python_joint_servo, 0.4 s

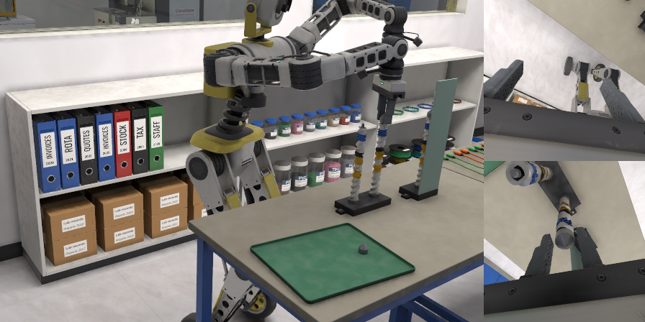R joints 97 6 -81 68 -87 101 -166, 493 8 278, 0 0 -100, -76 66 0, 34. L joints -19 126 29 109 124 -84 32, 378 317 332, 0 0 -100, 0 -100 0, 110. Torso joints 398. Base. Camera 1030 -1572 741, -51 78 -36, 83 56 4
right.servo_j([1.688, 0.103, -1.416, 1.183, -1.527, 1.769, -2.904])
right.gripper.move(0.034)
left.servo_j([-0.329, 2.205, 0.501, 1.902, 2.165, -1.466, 0.563])
left.gripper.move(0.110)
torso.move(0.398)
base.move(0.000, 0.000, 0.000)

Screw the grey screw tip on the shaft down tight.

right.servo_j([1.688, 0.103, -1.416, 1.183, -1.526, 1.768, -2.908])
right.gripper.move(0.000)
